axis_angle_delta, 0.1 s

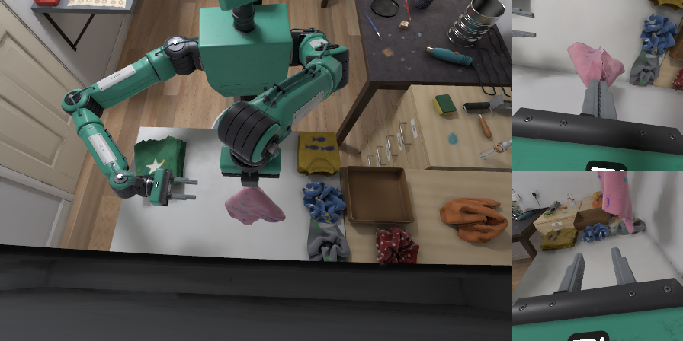R 602 -199 210, 9 98 -17, 100 -9 0, 40. L 661 -5 440, 0 0 -100, 11 99 0, 2. Base. Camera 852 -2 970, -37 1 -93, 6 100 -1

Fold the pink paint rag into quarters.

right position: 0.0 0.0 0.0
left position: 0.0 0.0 0.0; rotation: 0.21 -0.06 0.98 0.1; gripper: 0.0
base: 0.0 0.0 0.0
